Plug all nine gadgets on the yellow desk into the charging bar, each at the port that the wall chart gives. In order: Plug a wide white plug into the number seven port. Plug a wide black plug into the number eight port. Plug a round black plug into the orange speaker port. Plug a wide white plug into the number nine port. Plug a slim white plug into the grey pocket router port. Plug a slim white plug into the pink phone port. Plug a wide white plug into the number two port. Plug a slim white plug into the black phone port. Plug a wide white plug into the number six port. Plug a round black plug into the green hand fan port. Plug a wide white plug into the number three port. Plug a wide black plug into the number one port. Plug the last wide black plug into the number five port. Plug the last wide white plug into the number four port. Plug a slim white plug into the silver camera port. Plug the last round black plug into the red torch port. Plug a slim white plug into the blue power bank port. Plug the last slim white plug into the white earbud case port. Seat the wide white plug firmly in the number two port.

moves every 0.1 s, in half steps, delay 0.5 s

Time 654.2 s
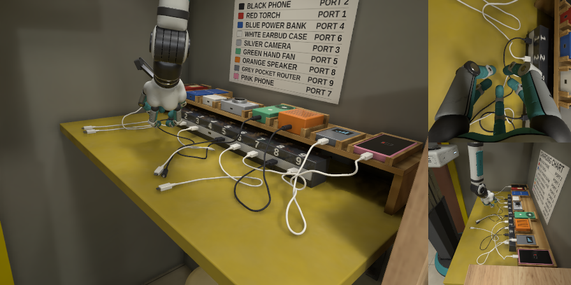C520 R466554448479577560598519510033t500475647i523493646m514519647r486520647l477493646e478404411

R462500514500464500500
R464498514500464500500
R462498514500462500500
R462498514500462500500
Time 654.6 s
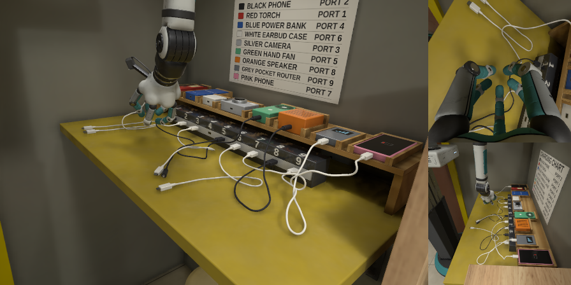C520 R457554451462576552591520537033t500475647i523493646m514519647r486520647l477493646e475405417

R462498514500464500500
R462498514500462500500
R462500514500462502500
R462500514500464502500
